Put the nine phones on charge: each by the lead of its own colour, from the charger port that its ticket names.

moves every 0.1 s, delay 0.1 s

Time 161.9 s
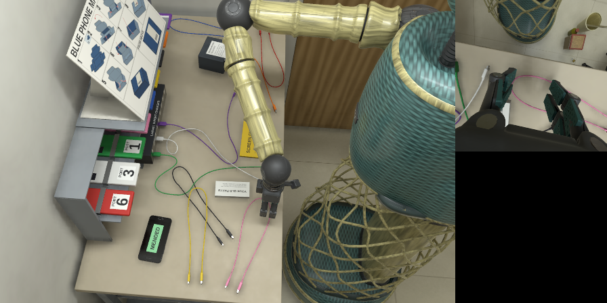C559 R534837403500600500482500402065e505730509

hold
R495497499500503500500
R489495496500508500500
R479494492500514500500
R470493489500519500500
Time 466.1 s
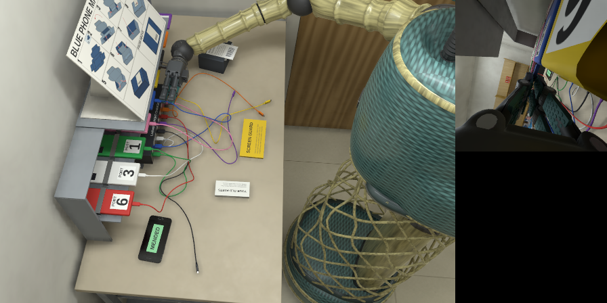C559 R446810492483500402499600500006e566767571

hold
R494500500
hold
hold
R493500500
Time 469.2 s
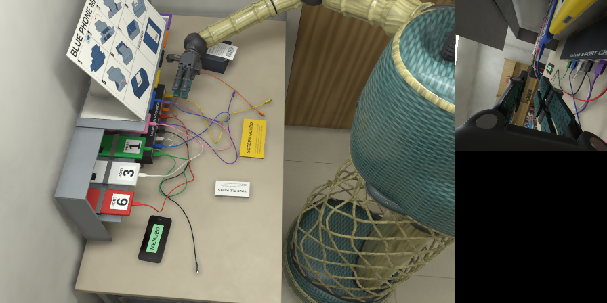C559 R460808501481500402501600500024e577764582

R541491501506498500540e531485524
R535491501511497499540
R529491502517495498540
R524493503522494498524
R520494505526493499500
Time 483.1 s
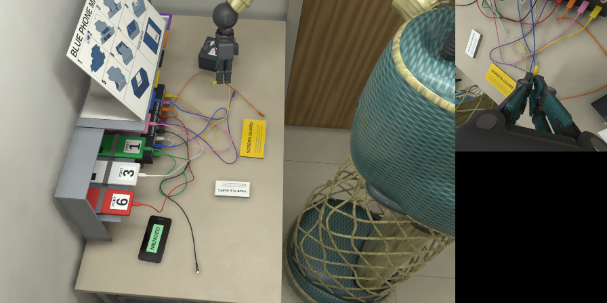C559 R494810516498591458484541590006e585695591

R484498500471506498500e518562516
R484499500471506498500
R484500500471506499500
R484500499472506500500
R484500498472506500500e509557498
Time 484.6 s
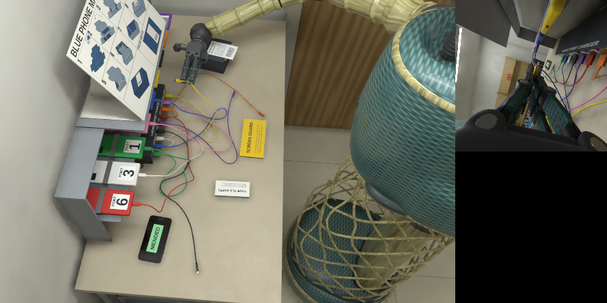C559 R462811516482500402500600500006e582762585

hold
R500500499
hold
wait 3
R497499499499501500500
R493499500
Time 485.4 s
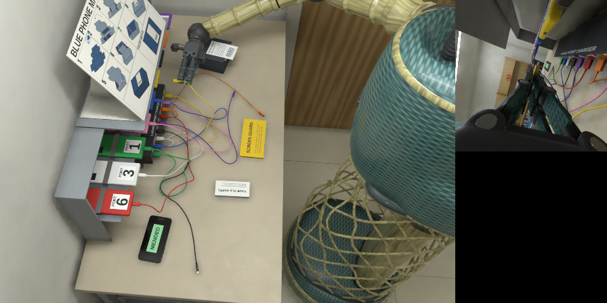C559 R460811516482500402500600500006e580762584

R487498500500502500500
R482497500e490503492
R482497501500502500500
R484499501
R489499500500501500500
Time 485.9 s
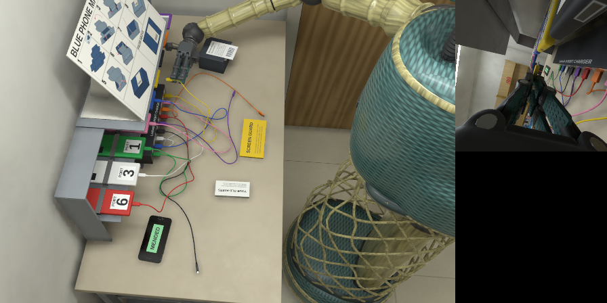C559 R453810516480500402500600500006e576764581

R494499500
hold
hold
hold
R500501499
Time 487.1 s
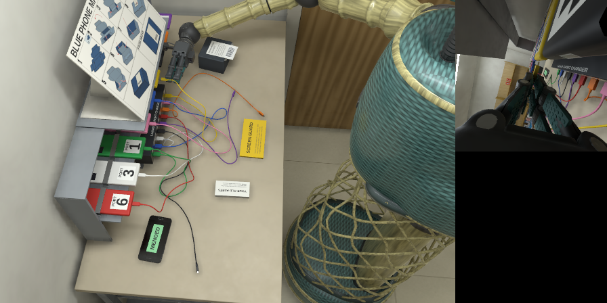C559 R449810517479499402500600499006e573764578

R494500500
R494500500
hold
R495500500
R494500500
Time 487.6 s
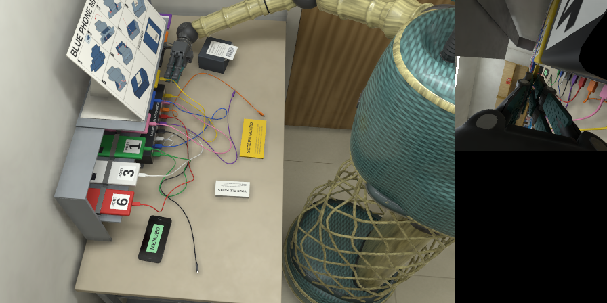C559 R448810517480499402500600500006e571764577

R494500500
R494500500500502499500
hold
R494500500
hold
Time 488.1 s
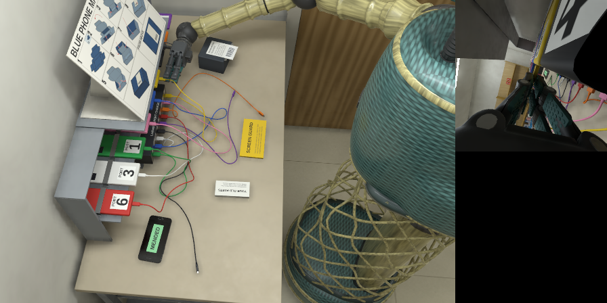C559 R448810517479499402500600499006e570764576

hold
R494500500
R493500500
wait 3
R500501499500501500500
R501500499
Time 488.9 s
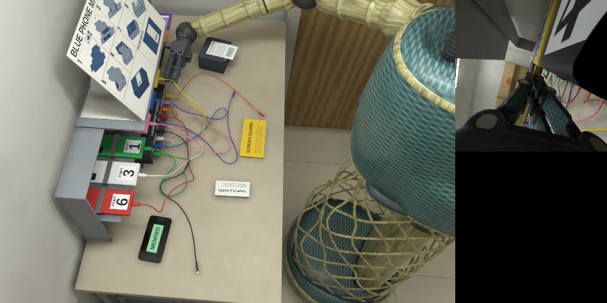C559 R447810517480499402500600499006e570764576

R501500499500501500500
R501500499
hold
hold
R502500500
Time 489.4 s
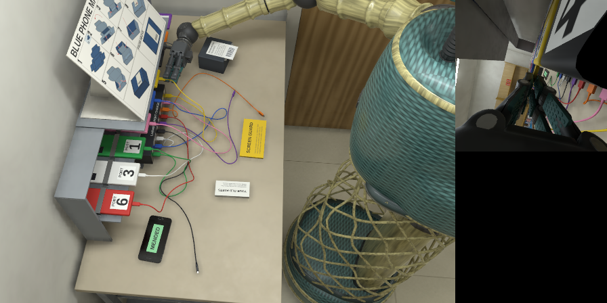C559 R447810517478499402500600499006e571764577

R501500499
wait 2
R502500500501500500518
hold
R501500500
hold
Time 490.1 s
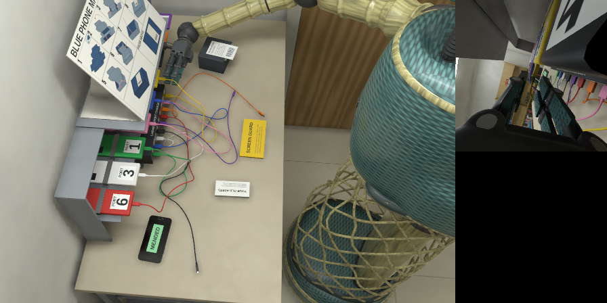C559 R448810517478500402500600500024e572763578

hold
R500500500
R502499503
R503499508
R507499512
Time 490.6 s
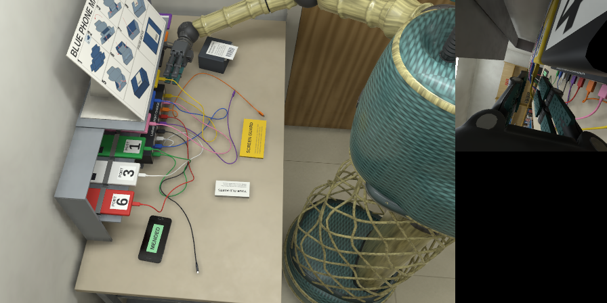C559 R448810518478500402500600500024e572763578

R513499515
R523498515
R533497512
R540497508
R544497502502499500500e540492525
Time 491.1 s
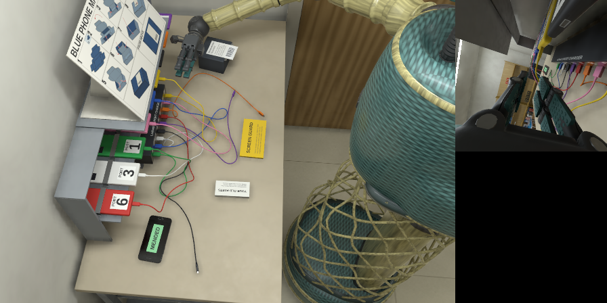C559 R460809525478500403500600500024e581761586

R543497494507499499540e539485525
R539496487513498499540e533474523
R533494482518497498540
R525492478523497497530
R521492475526498496500
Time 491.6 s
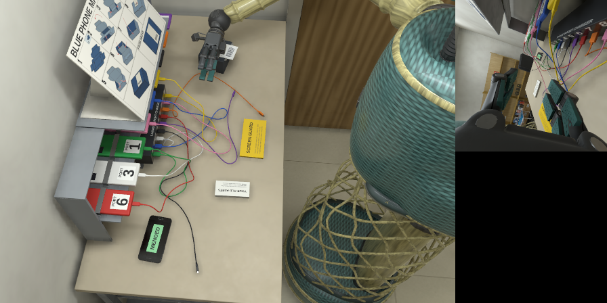C559 R481807520480522404502598522066e600750598

R520492475527498496500e500447507
R520492475527497496500e498455503
R520492475527497496500e492457499
R519492475528498496500e485452494
R519493474528498496500e480453490
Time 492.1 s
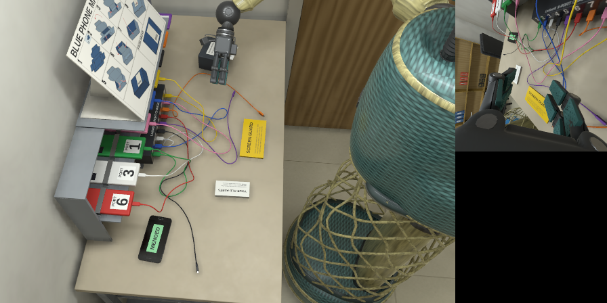C559 R492803506486566426507575566066e600724602

R518492473527498495500e470448482
R518492473527498495500e462437473
R519493473527499495500e456431462
R519494473527499495500e452432452
R518494475525499495500e453441447
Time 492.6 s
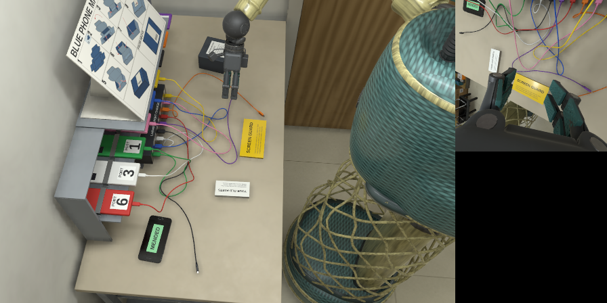C559 R503799492494594467509533594066e584693590

R515495478523500495500e458452448
R512497483518500496500e466465453
R508498489512500498500e477471462
R505499494506500499500e487480475
R502499497502500499500
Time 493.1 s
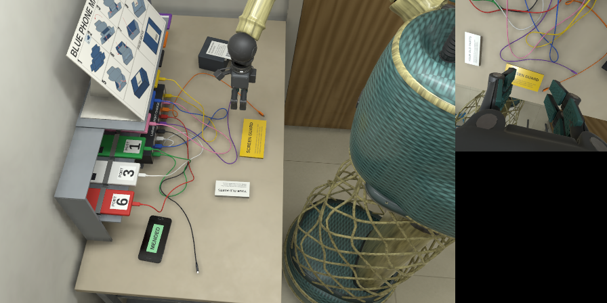C559 R509797483499600499510501600066e565668565

hold
hold
hold
B500500503
B500500513
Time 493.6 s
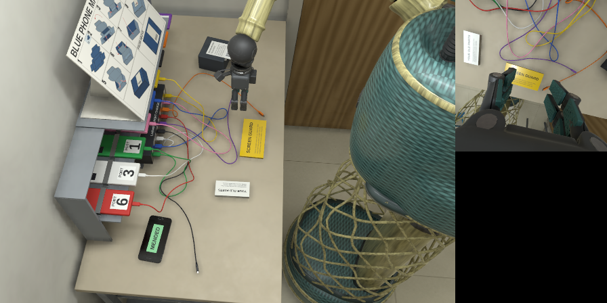C559 R510797483500600500510500600066e563666562

B500500527
B500500540
R499500498 B500500552
B500500562
R500500498 B500500568
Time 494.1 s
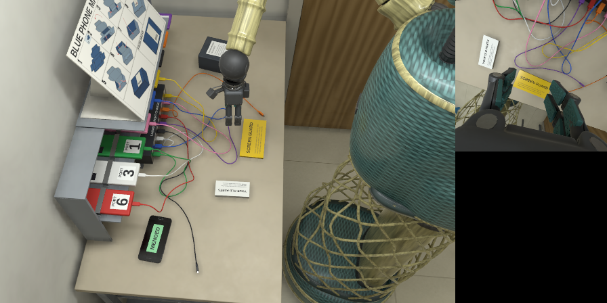C559 R502797464500600500496500600066e547666553

B500500572
R500500499 B500500573
B500500571
B500500566
B500500558
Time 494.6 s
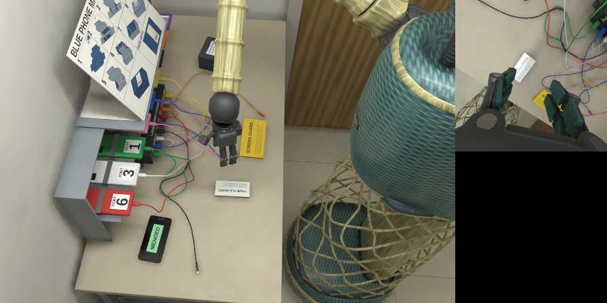C559 R496797426500600500469500595066e516666523

B500500548
B500500536
B500500522
R500500502
hold
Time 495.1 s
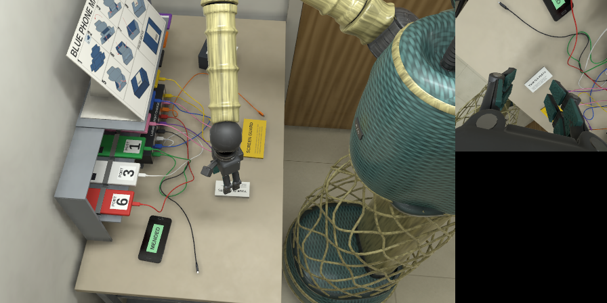C559 R497797406500600500456500590066e501666502

R501499502
hold
R500500499
hold
hold
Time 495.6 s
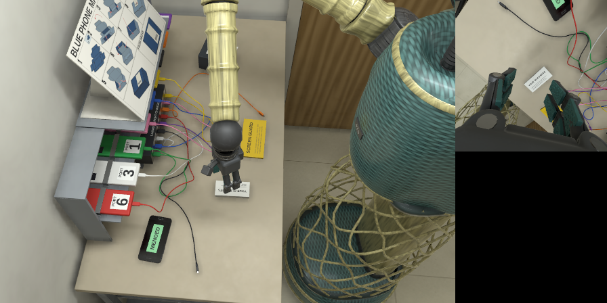C559 R497797407500600500456500590066e502666502

R500500499
R498501496500496500500
R496503490500492501500
R491506482499485501500
R487509475499479501500e489518484
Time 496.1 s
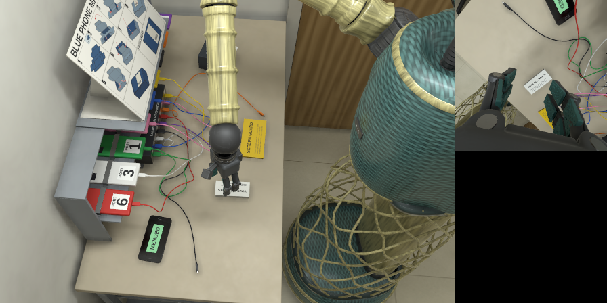C559 R496798404499600500448500586066e501667500

R483511469499473502500e487522480
R480513463498469502500e487524476
R479513460497468502500e487527476
R479513459497467502500e488528477
R478513460497467501500e489529476
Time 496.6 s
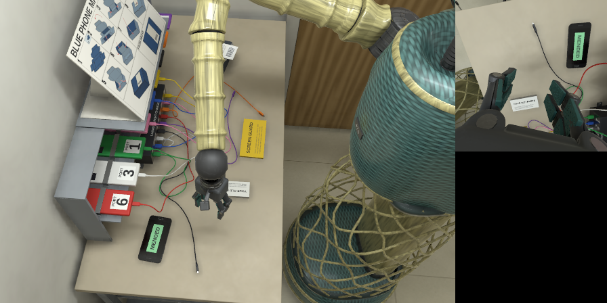C559 R486805385498600496411500546066e494679489

R478514460497468501500e490531476
R478517461497470501500e491532476
R481521464497473501500e492534476
R486530472497479501500e493536479
R490538481498486501500e495535483
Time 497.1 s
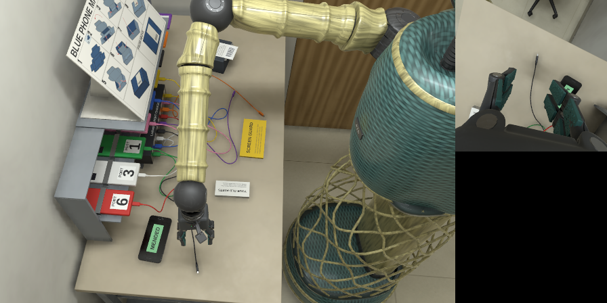C559 R475815364501600491400501492066e489697475

R494543491499493501500e496534485
R498543497
R500534499
R500523500
R500511501
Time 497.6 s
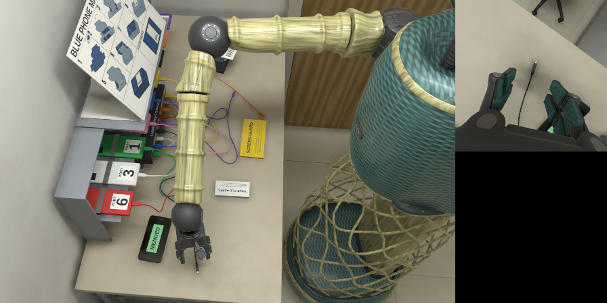C559 R473835361502599490402500482066e487713467

R501505501500500500500
hold
hold
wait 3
R500501499500500500460
R500503499500500500460
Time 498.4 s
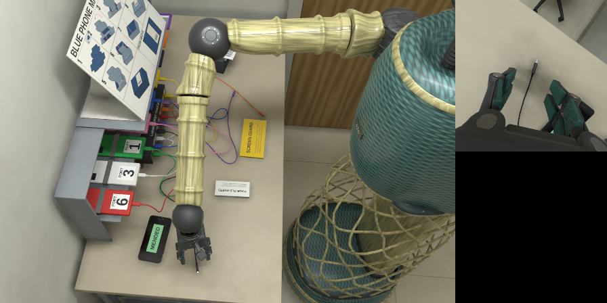C559 R473838361502599490402500482066e487714467

R501504499500500500460e500505502
R501505499500500500477
R500505500
R500504499
R501504499
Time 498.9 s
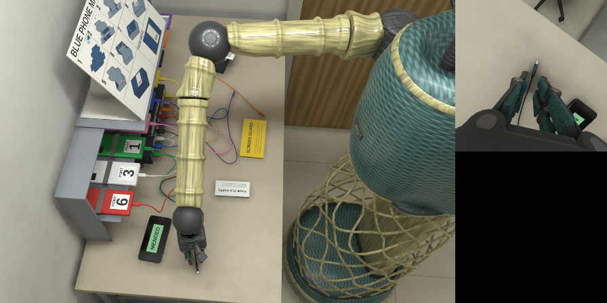C559 R473840361502599490402500482020e487717466

R501505499499500500500
R500505500
R500505500
R500504500
R500505500
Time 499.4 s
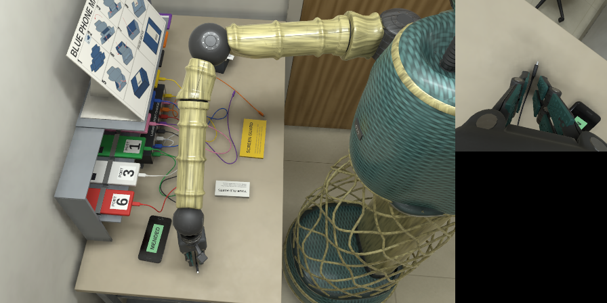C559 R473842360502599489402500482020e487718466

R500505500
R500505500
R500504500
R500503500
R500502500
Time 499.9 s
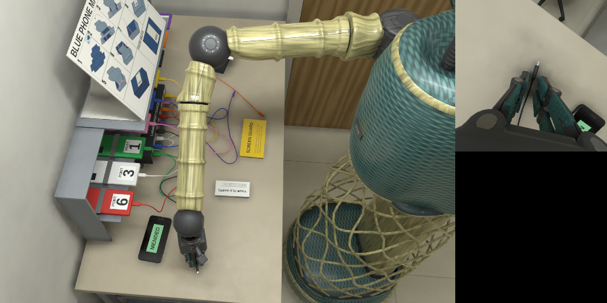C559 R473845360502599489402500482020e487720465

R500502500
R500502499
R500502499
R500500500
hold
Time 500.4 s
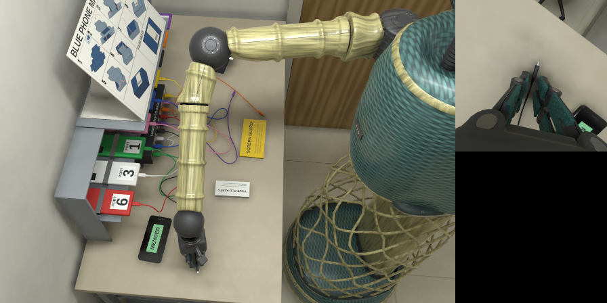C559 R473846360502599489402500482020e487720465

hold
hold
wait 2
R501500499500500500480
R502499499501500501500
hold
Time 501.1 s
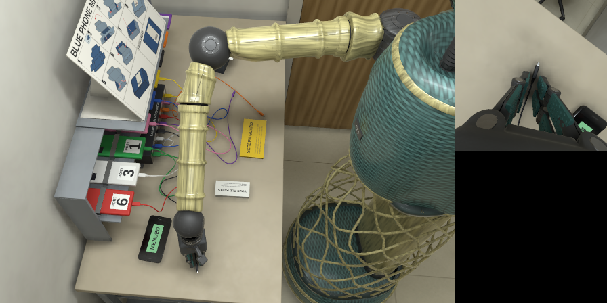C559 R473846360502599489402500482010e487720465

R500499500500500500500
hold
hold
hold
hold
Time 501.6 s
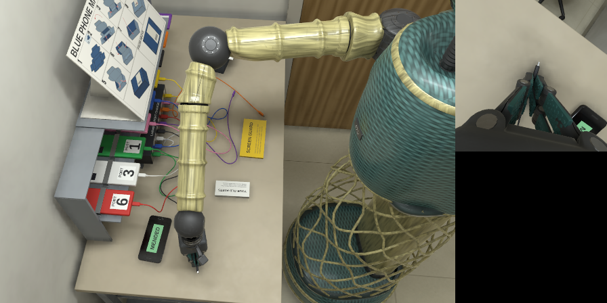C559 R473846360502599490402500482006e487720464

R501496500
R501491501
R505486505
R511483511
R519482521e500480521
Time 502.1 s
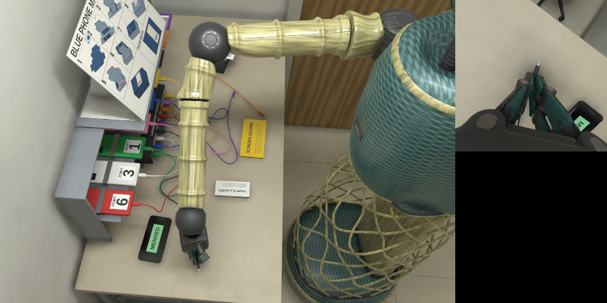C559 R475841362501599490402499482006e487716465

R527484530e501478527
R533487537e502476531
R537490541e503477531
R539491543e504479531
R539492543e505482531
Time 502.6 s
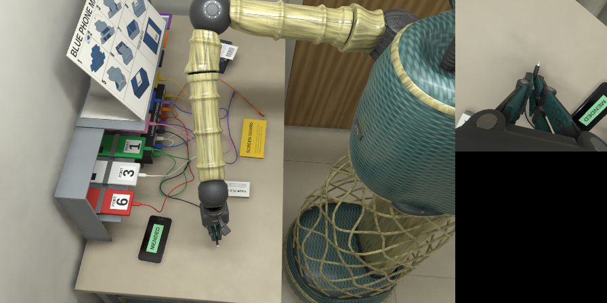C559 R491834380501599489402499482006e488704480

R535492539e505485529
R530494533e504489526
R521495524e504492517
R514498515e503495509
R507499507e501498505
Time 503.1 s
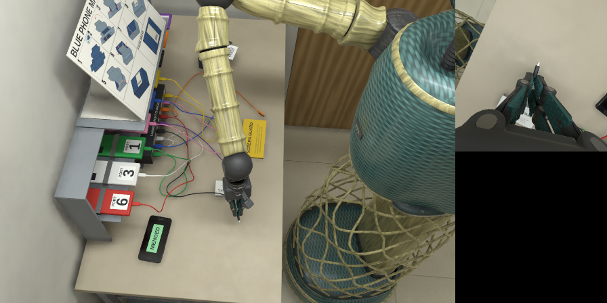C559 R507830398501599489402499482006e490696494

hold
hold
hold
B500500499
B500500491
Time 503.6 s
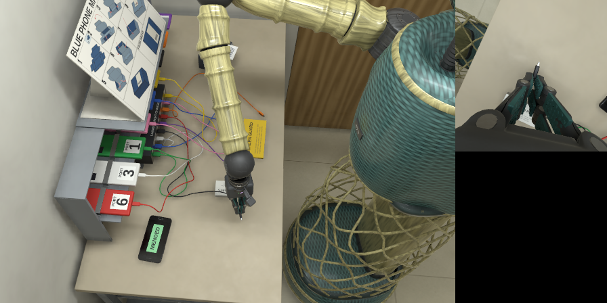C559 R508830399502599490402500482006e490695495

B500500477
R500500501 B500500461
B500500448
R501500502 B500500438
B500500432
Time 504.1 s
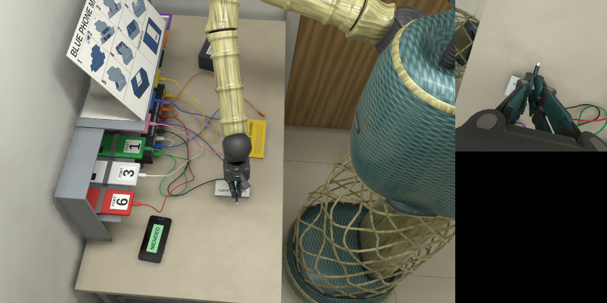C559 R506830416500599490400500495006e499695511

R500499500 B500500431
R500499500 B500500435
B500500442
B500500453
B500500468
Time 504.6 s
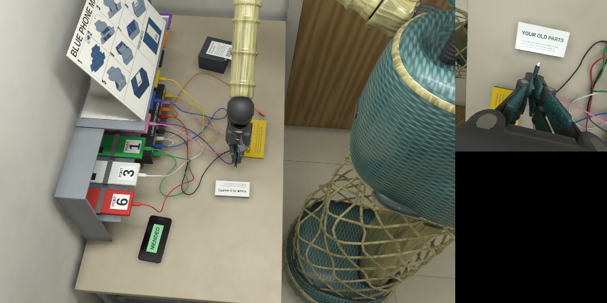C559 R508830449498599489402500519006e525695543

R500500498 B500500484
R499500497
hold
hold
hold
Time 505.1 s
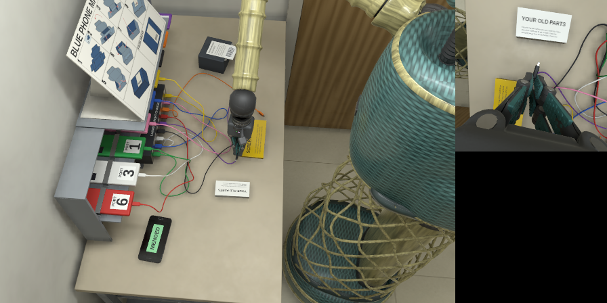C559 R509830454497599490403500524006e532695549

R505499505500502500500
R510499512500505500500
R518499521500509500500e515498522
R524497531500513500500e523498531
R527495540500516500500e531496538
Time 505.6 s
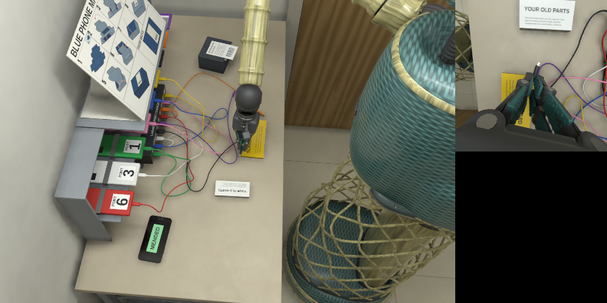C559 R515830460496599490406500533006e536694554

R526492546500518500500e538494542
R518488548500519499500e543491543
R509485550500518499500e546489540
R501482551501518499500e547487536
R495480551501519500500
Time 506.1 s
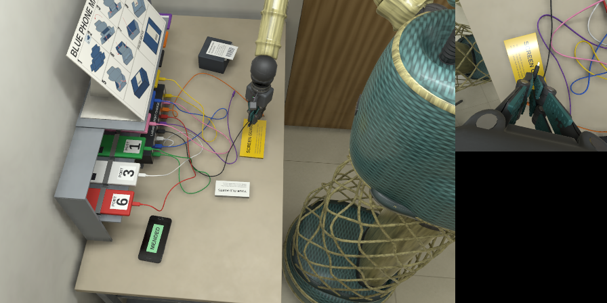C559 R524823486493599491422500563006e558690577

R493479552501519500500
R492479551501518500500e547488525
R487480547500518500500e541493520
R481483544500517499500e531494514
R471486538501516499500e515496506
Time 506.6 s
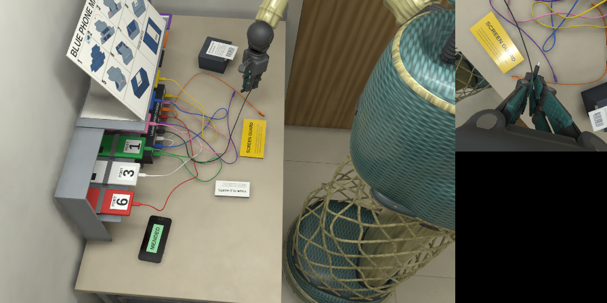C559 R519812514491599494449501586006e584684592

R463489530500516500500e502498500
R459493523497514499500e495504499
R461495518493512498500e496511502
R468497514487510497500e503521508
R476498512481508496500
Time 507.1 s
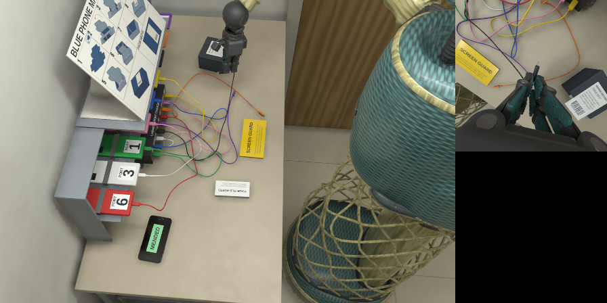C559 R499808528493599489473509596006e586686594

R482499510477507495500
R486500508474506496500
R487501506473506497500
R488501507473506497500e514546512
R488501507473506497500e511547509
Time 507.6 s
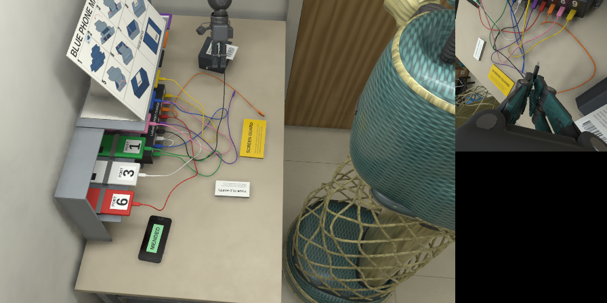C559 R490808533497585447488552585006e593704601

R488501507473506498500
R488501507473506499500
R488502506473506499500
R489502505472506499500
R488502504472506500500
